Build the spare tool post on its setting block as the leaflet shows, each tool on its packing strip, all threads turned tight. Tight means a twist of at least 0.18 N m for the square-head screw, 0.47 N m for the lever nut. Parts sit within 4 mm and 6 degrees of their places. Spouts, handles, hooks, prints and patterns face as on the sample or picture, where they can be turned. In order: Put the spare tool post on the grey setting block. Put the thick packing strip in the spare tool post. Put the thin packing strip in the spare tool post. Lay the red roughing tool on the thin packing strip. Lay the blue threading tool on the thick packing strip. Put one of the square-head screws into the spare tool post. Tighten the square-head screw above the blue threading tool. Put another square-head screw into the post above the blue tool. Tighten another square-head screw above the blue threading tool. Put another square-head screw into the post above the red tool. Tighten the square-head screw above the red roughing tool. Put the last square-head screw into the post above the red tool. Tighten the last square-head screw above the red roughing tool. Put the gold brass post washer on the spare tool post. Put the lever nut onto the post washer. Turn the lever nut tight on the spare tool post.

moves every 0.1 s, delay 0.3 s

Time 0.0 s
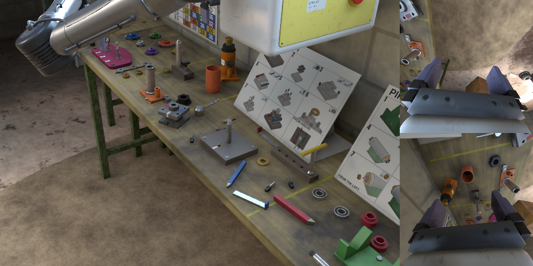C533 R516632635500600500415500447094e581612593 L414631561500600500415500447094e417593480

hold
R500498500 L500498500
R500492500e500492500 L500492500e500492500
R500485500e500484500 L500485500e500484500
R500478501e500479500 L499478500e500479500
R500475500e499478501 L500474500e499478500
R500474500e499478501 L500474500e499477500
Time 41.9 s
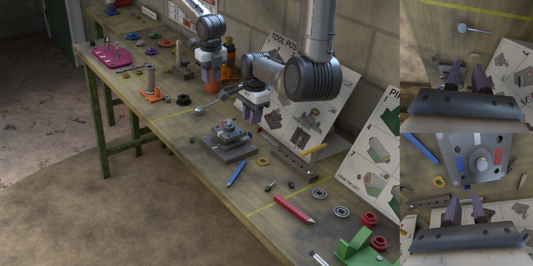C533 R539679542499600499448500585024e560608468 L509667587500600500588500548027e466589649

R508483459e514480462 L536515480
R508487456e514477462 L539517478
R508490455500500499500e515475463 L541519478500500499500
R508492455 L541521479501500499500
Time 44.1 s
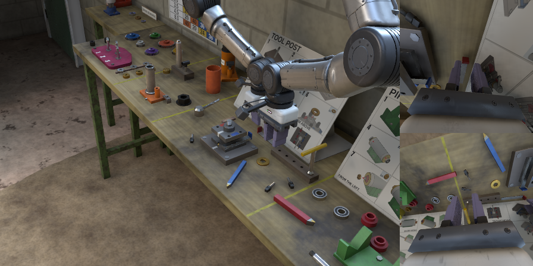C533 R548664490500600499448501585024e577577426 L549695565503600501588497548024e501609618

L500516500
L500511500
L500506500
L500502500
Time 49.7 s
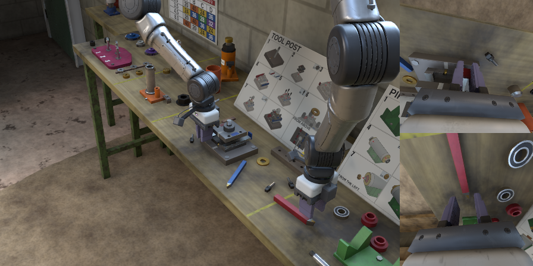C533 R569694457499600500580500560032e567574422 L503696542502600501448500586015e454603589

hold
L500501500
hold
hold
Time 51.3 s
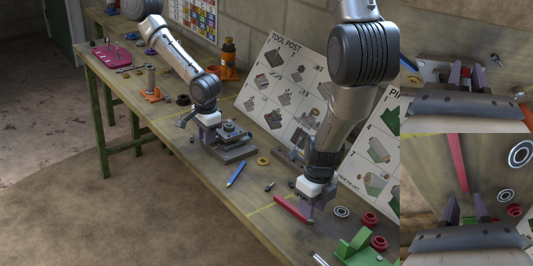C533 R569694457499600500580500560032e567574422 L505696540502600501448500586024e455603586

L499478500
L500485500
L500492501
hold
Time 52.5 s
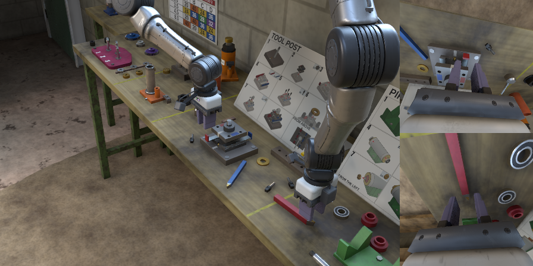C533 R569696457499600500580500560032e567575423 L505682540502600501448500586024e449600589

R500511500
R500506500
hold
hold
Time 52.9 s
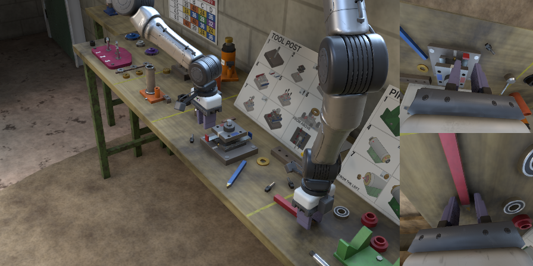C533 R569704457499600500580500560032e565581428 L505682540502600501448500586024e449600589

R500500500500500500468
hold
hold
hold
hold
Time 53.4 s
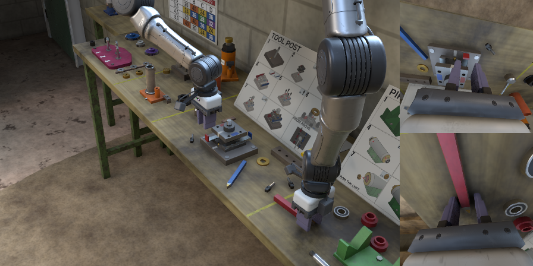C533 R569705457499600500580500560032e565582429 L505682540502600501448500586024e449600589

hold
hold
hold
R500497500 L498496503500498500500
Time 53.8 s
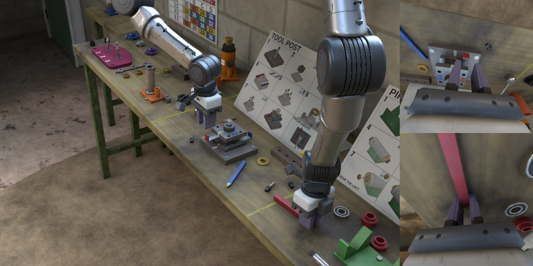C533 R569705457499600500580500560016e565582429 L505682540502600501448500586024e449600589

R500492500 L496491506500495500500
R498482502500498500500e505487489 L491485514500491500500
R497472505500495500500 L486481522500487500500
R495464512500491501500 L481482530500484500500
R492460519500487501500 L477485535500482500500e473480523
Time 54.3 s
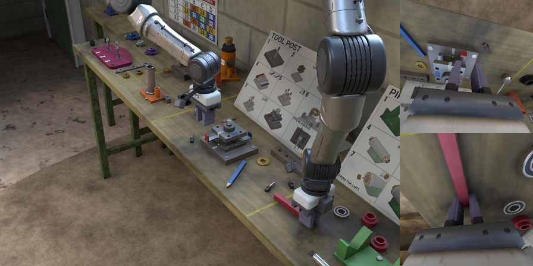C533 R569703457500600500580500560016e565581428 L503679542502600501444500583024e447599590

R489461527501485500500 L476488538500482500500e475478526
R485465534501485500500 L475491539500482500500e476477525
R483471539501485501500 L474493539500482501500e477476524
R483475542500484501500 L475495539500482501500e480475525
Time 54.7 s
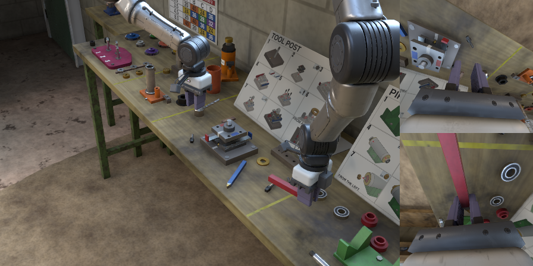C533 R566687463500600499569501572016e568573421 L495672555502600501426501567024e436591597

R482479545500484500500 L476496539500482500500
R480483546501484501500 L474497540500482500500
R479486547501484501500e493524519 L474497539500482500500
R481487547501484501500e493527523 L476497539500483500500
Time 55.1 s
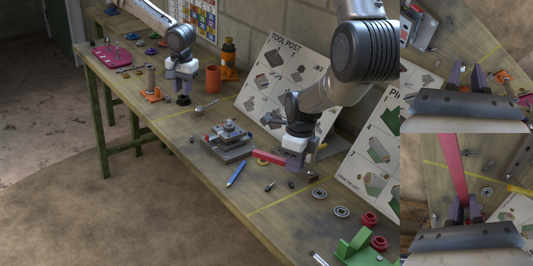C533 R560675480500600499550501586016e569572421 L485669572501600501410500545024e427581608

R481489548501485501500e490529526 L477498537500484500500
R480492548500485501500e489530530 L479499532500485500500
R479494549500484501500e488530535 L484499523500489500500
R480496549500484501500e489528538 L491500515500493500500
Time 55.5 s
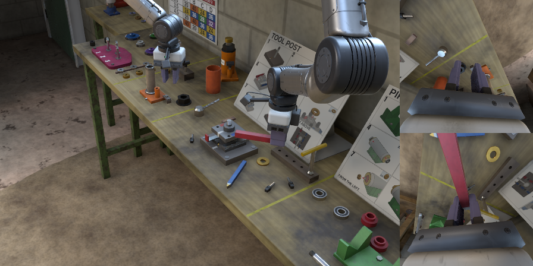C533 R551669500500600500528500596016e565582429 L474668589500600501402500520024e420569619

R480498548501485501500e490527540 L496500507
R481500548501485501500e491526542
R480503547500485501500e491524545
R480505548500484501500e492521547
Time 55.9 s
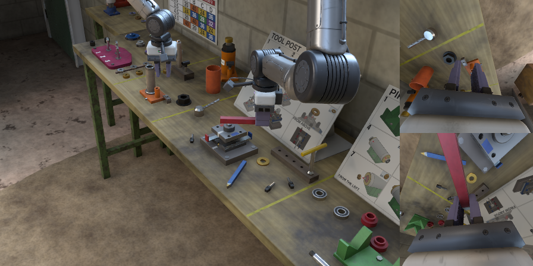C533 R543667522500600499505501600016e560595444 L468667599500600501400500505024e418562625

R481510547500484501500e493518549
R482514545500485501500e494515549
R484521541500485501500e496512547
R486526536501484501500e498509544
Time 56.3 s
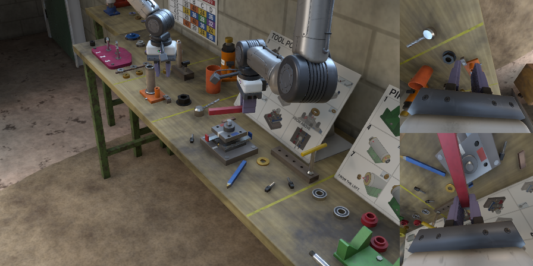C533 R534670542500600499481501598016e556605463 L468667599500600501400500505024e418562625

R490530527500485501500e500506538
R494531518500487502500e501504531
R498525509500491502500e502502520
R500516503500495501500e502501511
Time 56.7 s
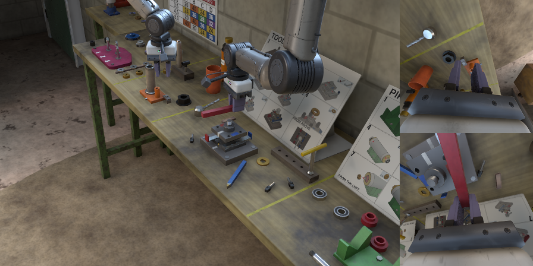C533 R528680559500600500459500591016e554611483 L468667599500600501400500505024e418562625

R499507500
hold
R500499499
hold
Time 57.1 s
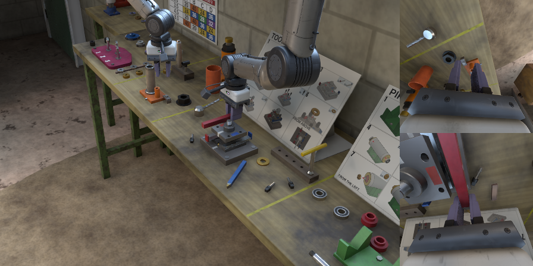C533 R527690563500600500449500586016e555612493 L468667598500600501400500505024e418562625

R501500499
R501503499499499501500
R502506498
R505508497
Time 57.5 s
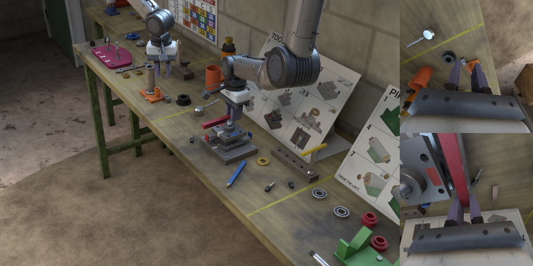C533 R527690563500600500449500586016e555612493 L468667598500600501400500505024e418562625

R506510494
R507507491499500501500
R506502490
R505500490
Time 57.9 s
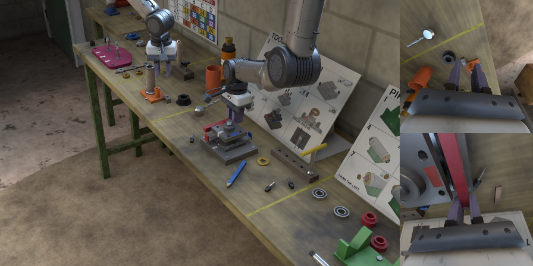C533 R529693562499600499448500585016e556612494 L468667599500600501400500505024e418562625

R504500491
R502500493
R500499496
R499500498
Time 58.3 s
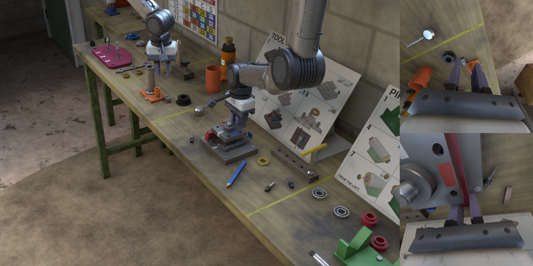C533 R531695558499600499448500585016e557612491 L468667598500600501400500505024e418562625

R499501499
R499501500
hold
R500500500
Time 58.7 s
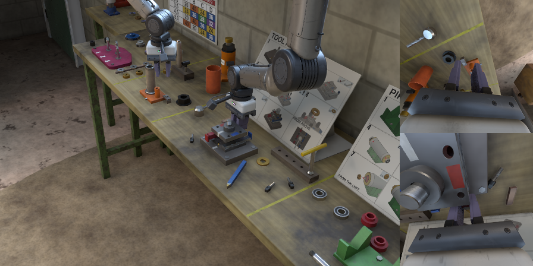C533 R531695556499600499448500585016e558612489 L468667599500600501400500505024e418562625

hold
hold
R500501500500500500510
R500501500500500500509
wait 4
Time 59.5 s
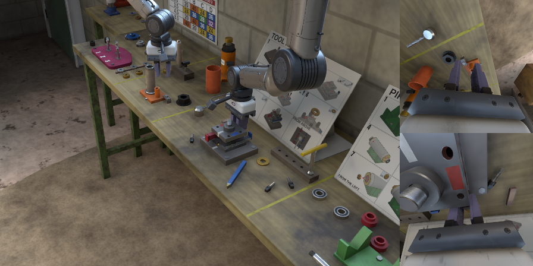C533 R531696556499600499448500585016e557612489 L468667598500600501400500505024e418562625

R500498500
R500494500
R500488499
R500481500e505499492
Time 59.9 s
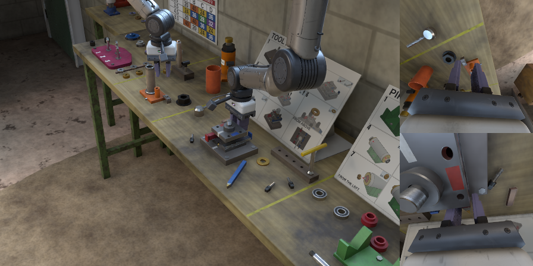C533 R531696556499600499448500585025e557612489 L468667599500600501400500505024e418562625

R500476500e506499491
R500474500
R500478499
R500485500
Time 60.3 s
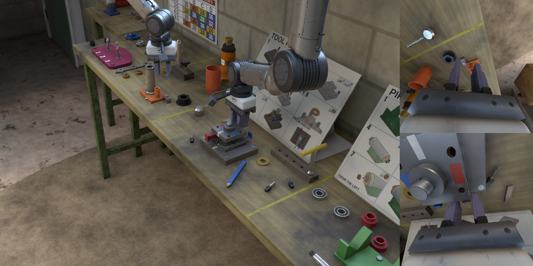C533 R531691556499600499448500585025e558611487 L468667598500600501400500505024e418562625

R500492501
hold
hold
hold
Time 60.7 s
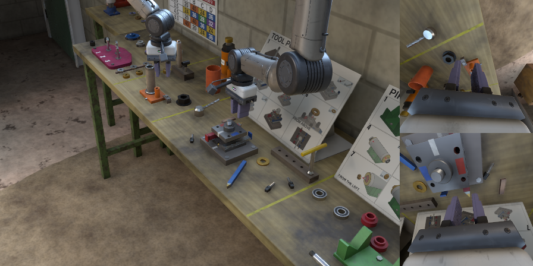C533 R531682556499600499448500585025e559611483 L468667598500600501400500505024e418562625

R499497495500499500503
R498493489500497500500
R496489478500495500500
R495488470500493500500
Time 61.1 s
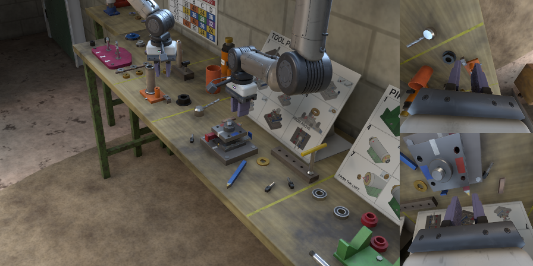C533 R531681556499600499448500585025e559611483 L468667599500600501400500505024e418562625

R494488461500491500500
R493490456500490500500e513490466
R493494454500490500500e513488467
R492497454501490500500e511487468
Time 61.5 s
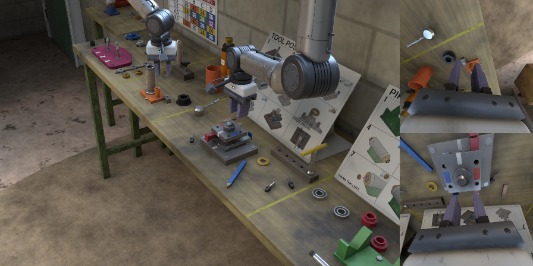C533 R529676546499600499441500581028e561610475 L468667599500600501400500505024e418562625

R492500454500490499500e510486469
R492503454500490499500e509486472
R492508455500490500500e508487475
R493512456500490500500e508488478
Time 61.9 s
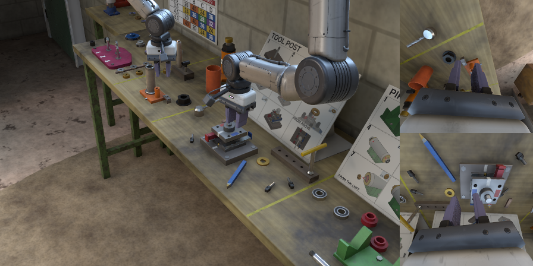C533 R526673526499600499429500571028e566605461 L468667599500600501400500505024e418562625

R494519458500490500500
R494526462500489500500
R495532471500490500500
R497532479500491500500
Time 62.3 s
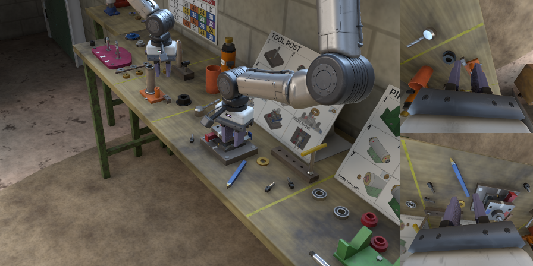C533 R522677507500600499419500559028e569599450 L468667598500600501400500505024e418562625

R498526488500494500500
R499517494500496500500
R500508499
R500502500
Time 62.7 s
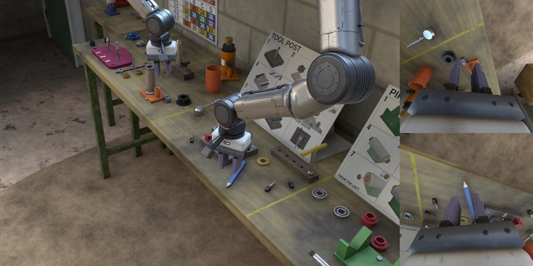C533 R520691495500600500412501547028e569598448 L468667599500600501400500505024e418562625

hold
hold
R500504500
R500509501e500504507
R499515501e498506510
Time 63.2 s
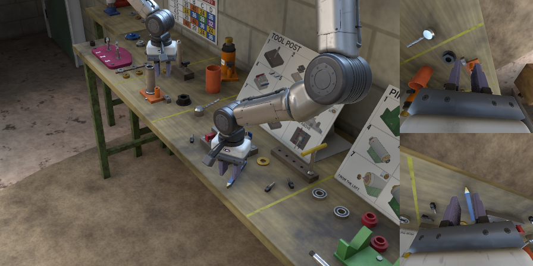C533 R520694494500600500411500545028e568599450 L468667599500600501400500505024e418562625

R500519501e495506511
R499519500
R500516501
R500510501
